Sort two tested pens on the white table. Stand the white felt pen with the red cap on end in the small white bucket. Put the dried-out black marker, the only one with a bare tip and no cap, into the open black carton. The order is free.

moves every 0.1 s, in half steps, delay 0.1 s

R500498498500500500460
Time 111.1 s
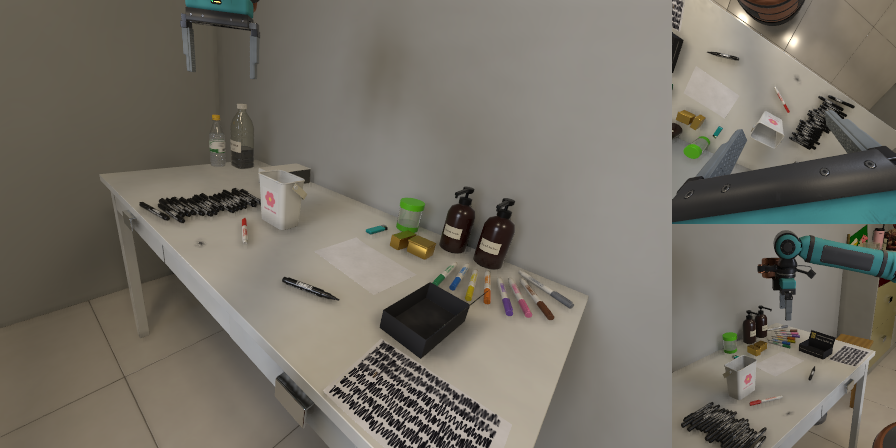C524 R442500423500600500400500499110

R500508498502500500460
R502526500504498501460
R506562503512496502460
R511602506521494505472
R515636508533490507500
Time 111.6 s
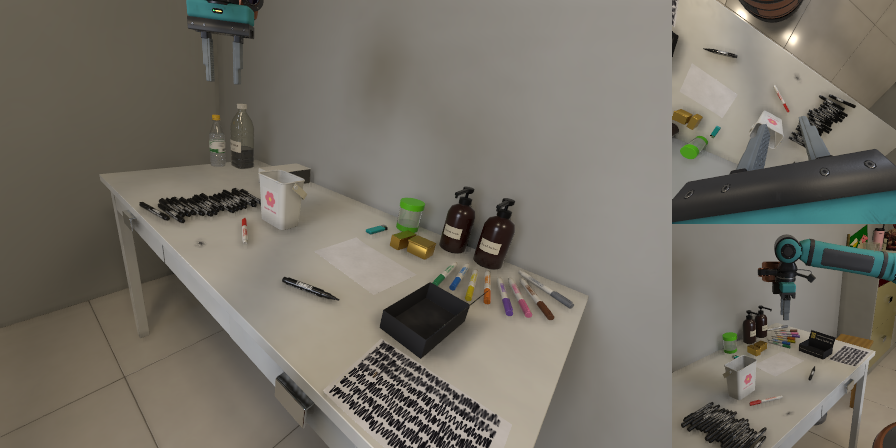C524 R443505424499600503400499498034

R518658511543488509500
R520670513551486508500
R520676515553486509500
R518676515556484507500
R518676513556486507500
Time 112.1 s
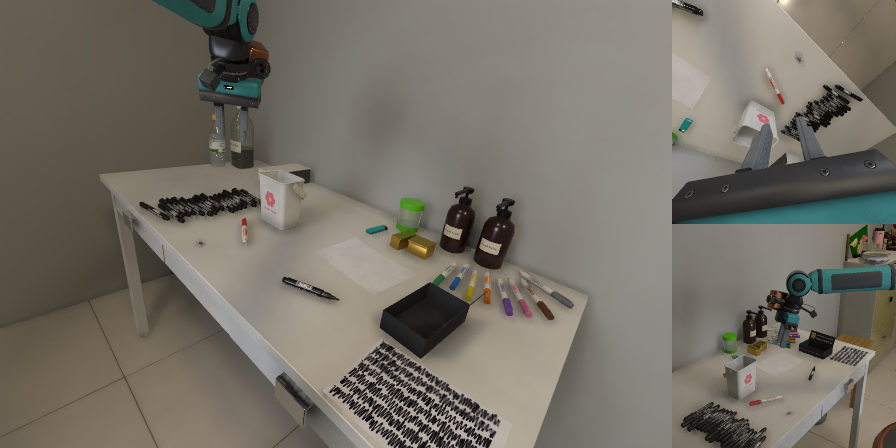C524 R446538427491594532401495487034

R518674513556486505500
R518674511556488505500
R517668511552488504500
R517662509546492501500
R515642505536494500500
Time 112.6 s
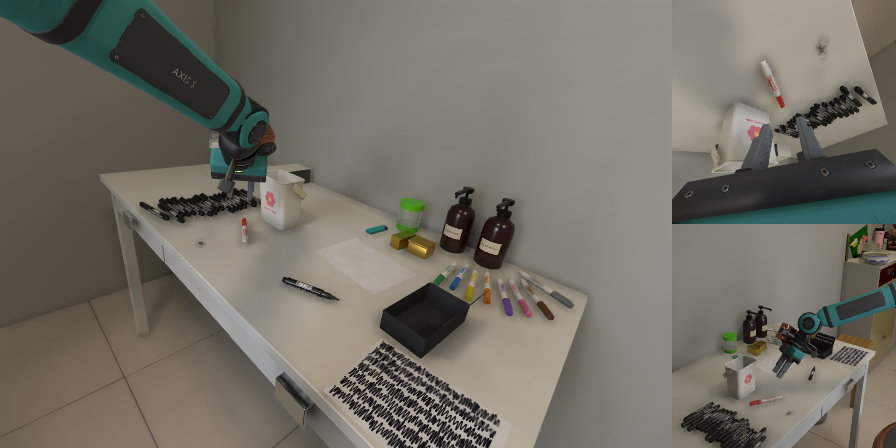C524 R448567430483580558403496477034

R514614500525498498500
R511580498514500498500
R507548497
R502522498
hold
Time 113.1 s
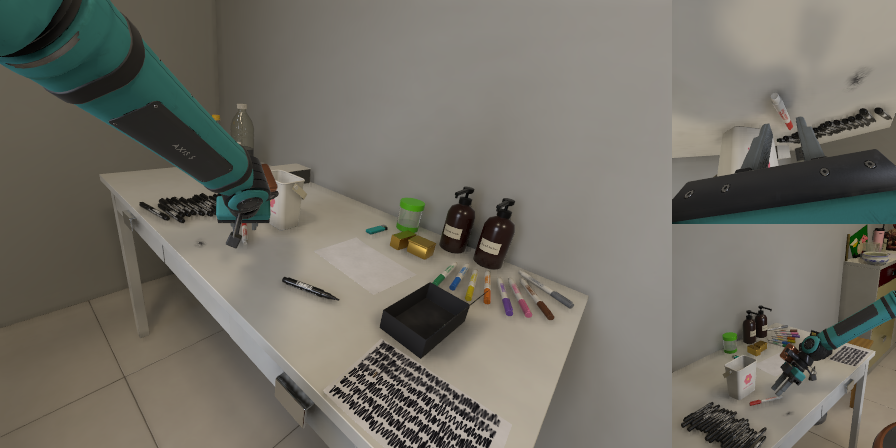C524 R450587431483571569403500476034

hold
hold
hold
hold
R498496498
R496494497
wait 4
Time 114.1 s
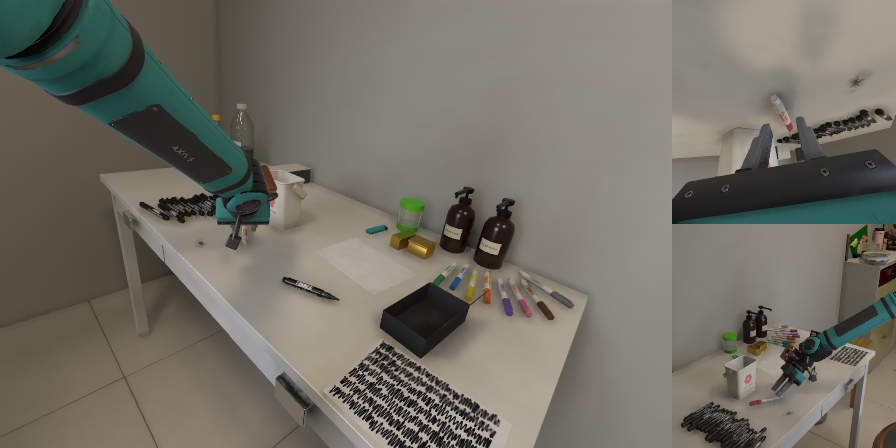C524 R450586431483571569403500476034

R500500498
R500504498500498500500
R500510498
R500512498500496500500
R500514498
R502514498
R500514498
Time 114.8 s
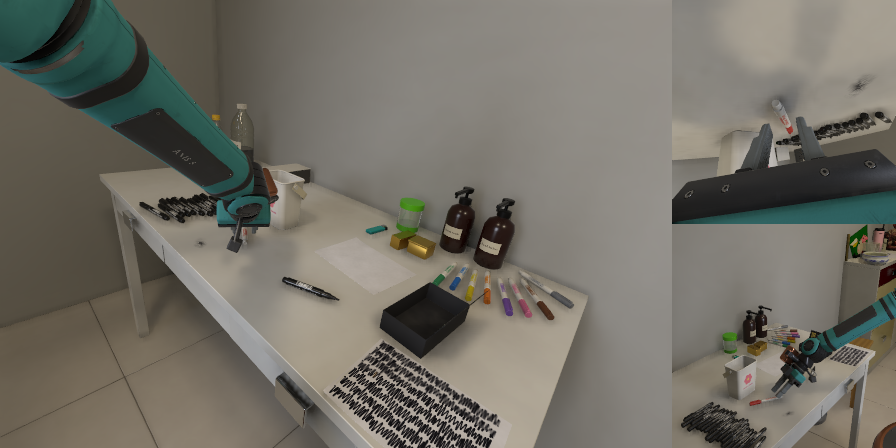C524 R450588430482571568403500474034

R500514498
R500516498
R500514498
R498514498
R498510498
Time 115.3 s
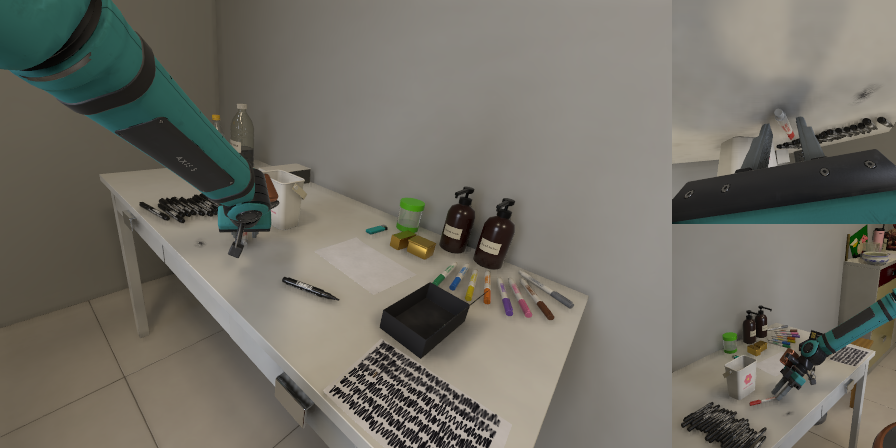C524 R450592431482571568403500474034

R498508498
R498508498
R500508498
R500498498
hold
